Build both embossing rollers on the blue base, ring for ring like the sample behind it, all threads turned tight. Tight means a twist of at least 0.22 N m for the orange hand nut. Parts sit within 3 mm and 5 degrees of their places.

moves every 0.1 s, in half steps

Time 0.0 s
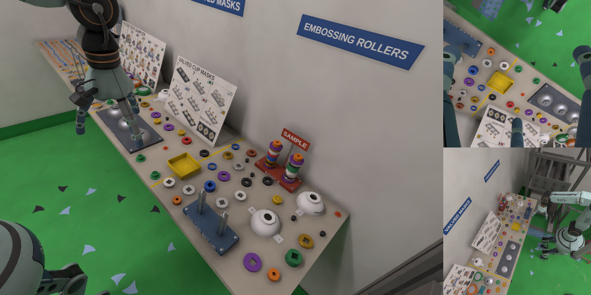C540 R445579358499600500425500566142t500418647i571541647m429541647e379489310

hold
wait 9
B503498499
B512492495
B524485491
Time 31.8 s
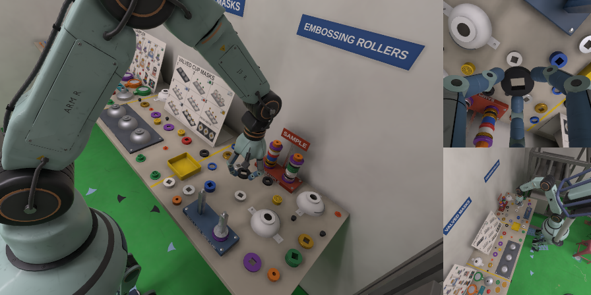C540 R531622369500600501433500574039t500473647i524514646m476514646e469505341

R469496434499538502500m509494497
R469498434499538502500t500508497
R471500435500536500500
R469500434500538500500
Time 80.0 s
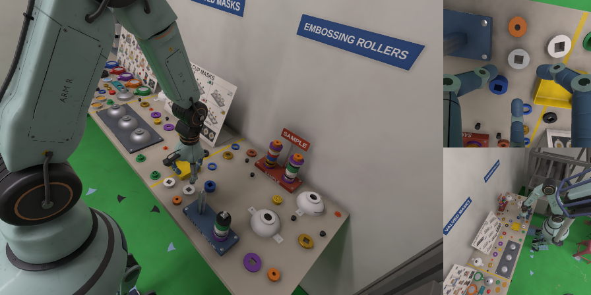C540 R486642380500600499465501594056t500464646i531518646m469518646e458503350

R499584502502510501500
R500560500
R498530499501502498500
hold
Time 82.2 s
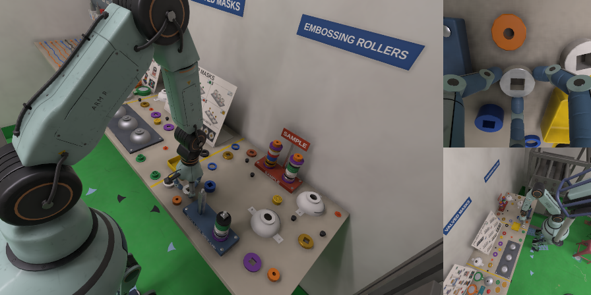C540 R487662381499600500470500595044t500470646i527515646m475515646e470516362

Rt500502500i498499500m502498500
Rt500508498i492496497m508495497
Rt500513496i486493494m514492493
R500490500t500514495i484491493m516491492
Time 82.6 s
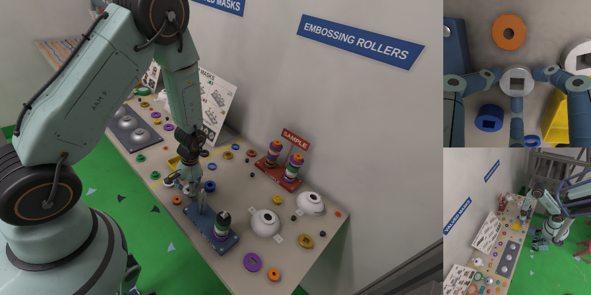C540 R487662381499600500470500595042t500470646i525515646m476514646e470516362

R500468500
R498440499t500512496
R498416499
R501404498500502500500m515492494
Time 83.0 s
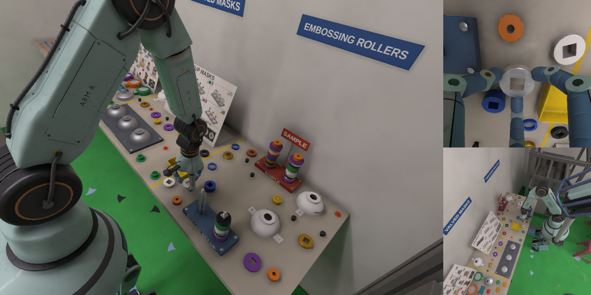C540 R487653381499600500470500595040t500471646i525514646m477513646e463507355

R503400495
R510402485498502499500
R519406472
R531420453500502500500
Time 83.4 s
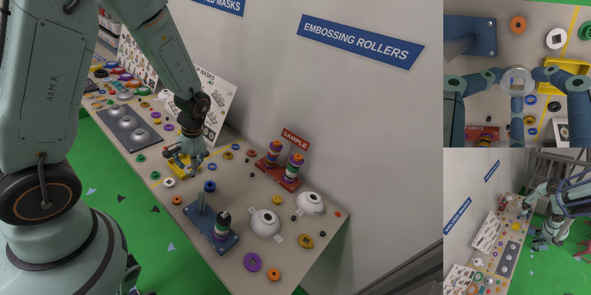C540 R489628377500600500471500596040t500471646i525514646m477513646e450496341

R542440437
R551460426498502499500
R556478419
R557492418
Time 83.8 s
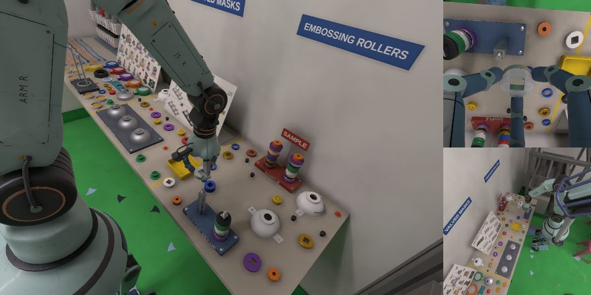C540 R499619362500600501473499596040t500471646i525514646m477513646e446493332

R559498414498502499500
R559502414
R556508415
R545518432
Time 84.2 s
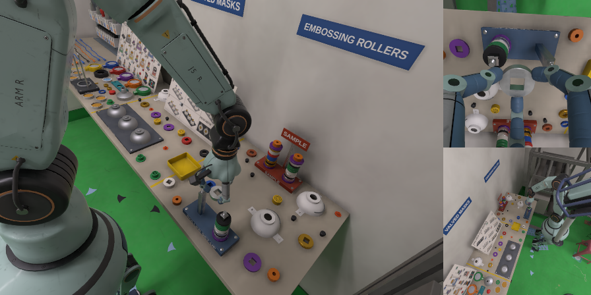C540 R512619344500600501473499596040t500471646i525514646m477513646e452494329

R530528455498502499500
R515528477
hold
R501502498498500499500
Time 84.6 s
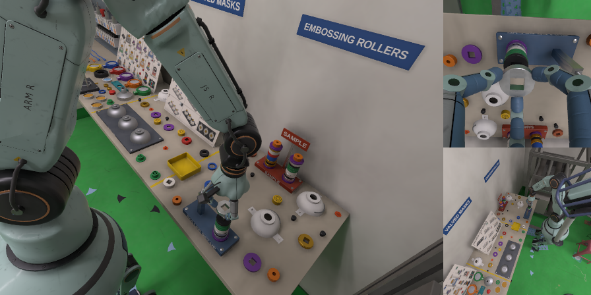C540 R516624337500600501474499597040t500471646i525514646m477513646e458496328

Ri484492494m516493494
hold
R502506501
R503514502498498499500
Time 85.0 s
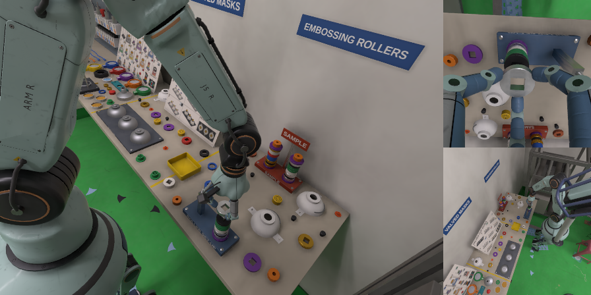C540 R516624337501600500474500597040t500472646i525515646m477514646e458496328

R503520502499496502500
R503520499499496502500
R503520499
R500522500
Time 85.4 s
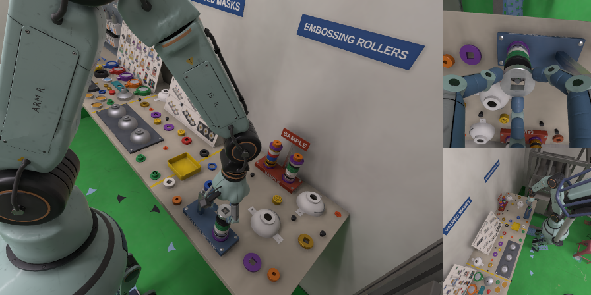C540 R517629337500600499472501596040t500472646i525515646m477514646e462498330

R498522499
R500522500
R500518500
hold
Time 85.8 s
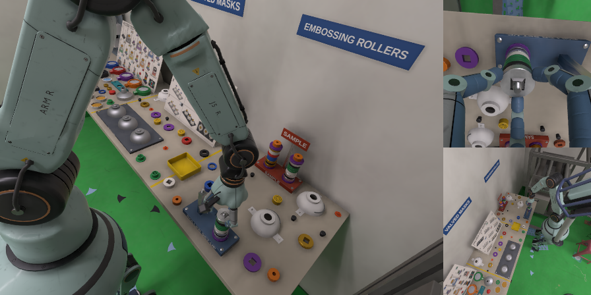C540 R517633337500600499472501596040t500472646i525515646m477514646e466500330

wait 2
R500500500t500506498i491496497m508496497
Rt500499500i499500500m501500500
Rt500498500i502501500m498501500
Rt500496500i504502500m497502500
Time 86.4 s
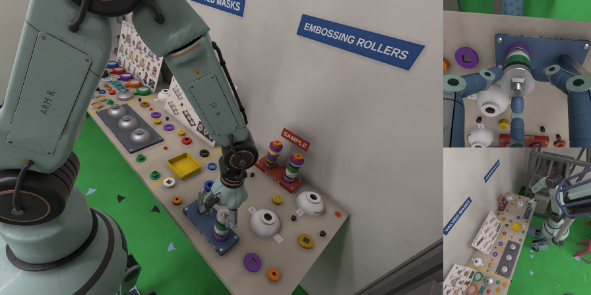C540 R517634337500600499472501596043t500470646i526516646m476515647e466500330

Rt500490500i509505500m490506500
Rm490505500
Ri505503500m493504500
Rm497501500
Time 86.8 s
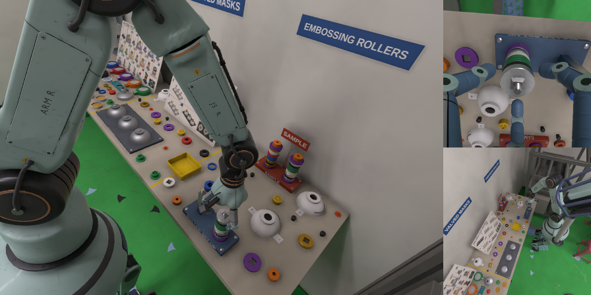C540 R517633337500600499472501596063t500461646i534520646m466520647e466500330

R500490500
R500470500
R510452492
R526446479
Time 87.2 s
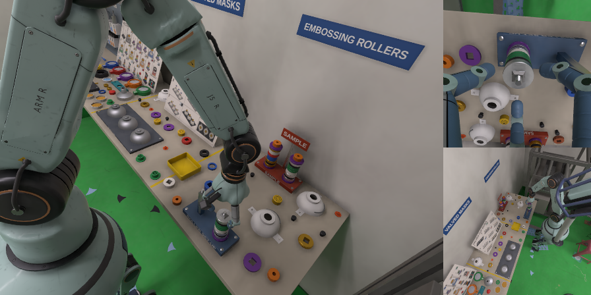C540 R517628337500600499472501596063t500460646i534520646m466520647e462498329

R547462461
R565494449500498500500
R570526445
R566548448
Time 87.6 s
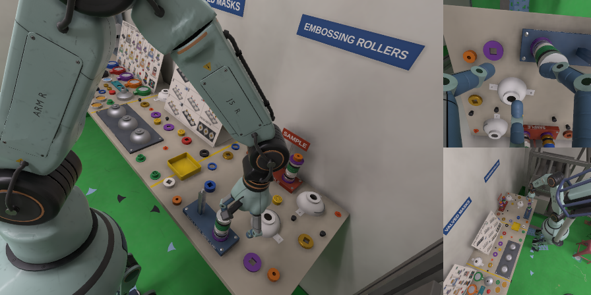C540 R530625327500600500471500596063t500460646i534520646m466520647e468501326

R555566457500500500500
R540580469
R529590478501498498500
R518594488
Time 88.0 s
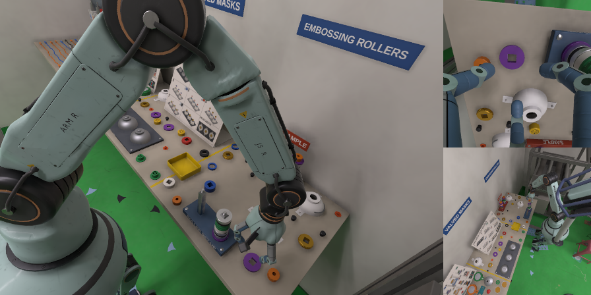C540 R540642319499600501470499595063t500460646i534520646m466520647e484512323

R507584493
R502564497498500499500
R501540498
R500516500
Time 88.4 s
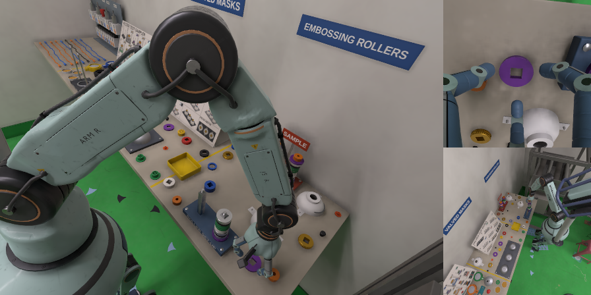C540 R541656318499600500470500595063t500460646i534520646m466520647e493521322

hold
hold
R500500500
R502504501
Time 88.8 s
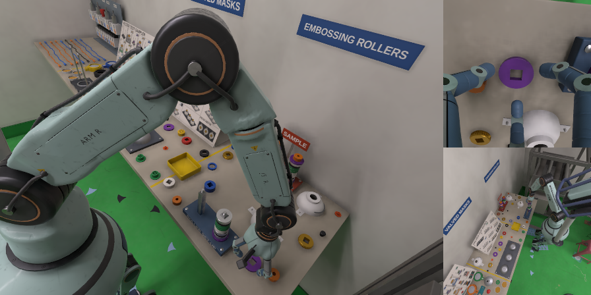C540 R541657318500600500470500595063t500460646i534520646m466520647e493521322

R502518501
R503530502
R502524501
hold
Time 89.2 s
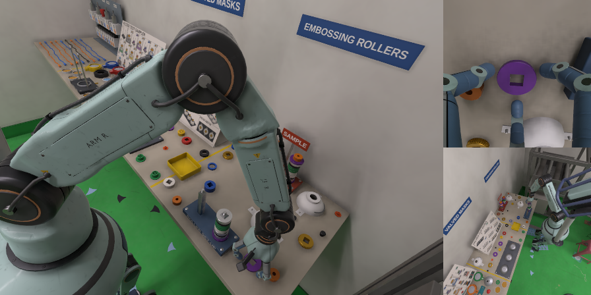C540 R541661319500600500470500595063t500460646i534520646m466520647e496524323

hold
hold
Rt500504500i496498500m504497500
hold
Rt500504500i496498500m504498500
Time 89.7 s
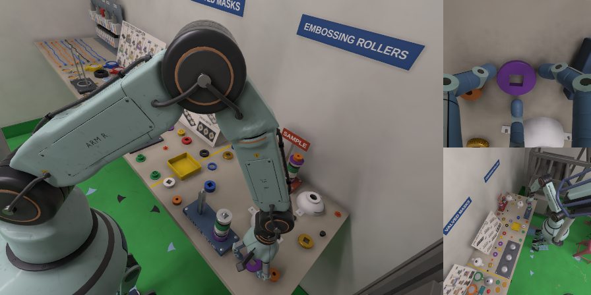C540 R541661319500600500470500595058t500463646i532519646m468518647e496524323

Rt500504500i496497500m504498500
Rt500504500i496497500m504498500
Rt500504500m504498500
Rt500504500i496498500m504498500
